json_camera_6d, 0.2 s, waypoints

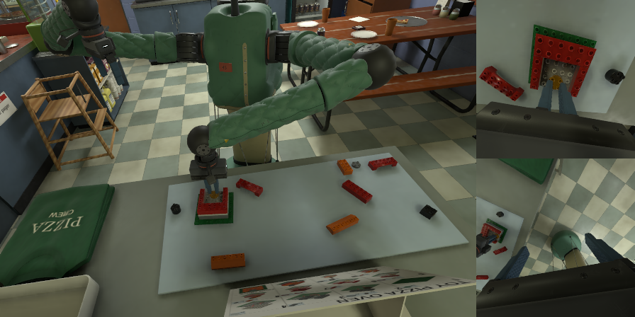R -423 -274 853, 8 74 66, -73 -41 55, 110. L -84 104 863, 8 74 67, -100 6 5, 13. Base. Camera 715, -8 -74 -66
{"right": {"position": [-0.423, -0.274, 0.853], "rotation": [-0.679, 0.529, -0.509, -0.730, -0.408, 0.548], "gripper": 0.110}, "left": {"position": [-0.084, 0.104, 0.863], "rotation": [0.002, 0.670, -0.742, -0.997, 0.057, 0.049], "gripper": 0.013}, "base": [0.000, 0.000, 0.000]}

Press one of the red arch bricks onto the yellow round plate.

{"right": {"position": [-0.423, -0.274, 0.853], "rotation": [-0.679, 0.529, -0.509, -0.730, -0.408, 0.549], "gripper": 0.110}, "left": {"position": [-0.075, 0.091, 0.854], "rotation": [0.011, 0.670, -0.742, -0.997, 0.064, 0.044], "gripper": 0.013}, "base": [0.000, 0.000, 0.000]}
